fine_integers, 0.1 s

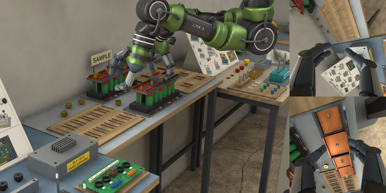R 429 72 961, -6 -8 -100, -96 26 4, 52, tips 0 -35 145, 12 32 147, -12 36 147. L 380 462 1062, 63 -11 -77, -57 60 -56, 34, tips 0 26 146, 12 -25 147, -12 -25 147. Base. Camera -234 1439 1463, 44 -82 -37, -88 -48 2
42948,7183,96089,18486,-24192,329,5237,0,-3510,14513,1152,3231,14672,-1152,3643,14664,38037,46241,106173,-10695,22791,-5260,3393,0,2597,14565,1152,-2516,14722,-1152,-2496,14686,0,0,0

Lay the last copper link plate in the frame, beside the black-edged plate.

42854,7176,95520,18477,-24197,332,3738,0,-3060,14463,1152,2830,14622,-1152,3193,14614,38022,46227,106182,-10688,22791,-5243,3365,0,2602,14561,1152,-2526,14717,-1152,-2512,14683,-7,-14,-2
